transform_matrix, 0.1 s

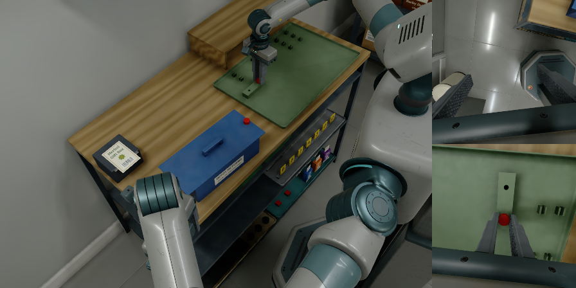R 557 -358 38, 0 0 -100, 94 -34 0, 20. L 391 449 272, 0 0 -100, 9 -100 0, 128. Base. Camera 116 669 1087, 34 -51 -79, -88 -47 -8
right matrix: 0.340 0.940 -0.002 0.557 0.940 -0.340 0.004 -0.358 0.003 -0.003 -1.000 0.038; gripper: 0.020
left matrix: 0.996 0.085 -0.001 0.391 0.085 -0.996 0.001 0.449 -0.001 -0.001 -1.000 0.272; gripper: 0.128
base: 0.000 0.000 0.000

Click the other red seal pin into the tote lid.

right matrix: 0.340 0.940 0.000 0.557 0.940 -0.340 0.004 -0.358 0.004 -0.002 -1.000 0.044; gripper: 0.000
left matrix: 0.996 0.085 -0.001 0.391 0.085 -0.996 0.002 0.448 0.000 -0.002 -1.000 0.272
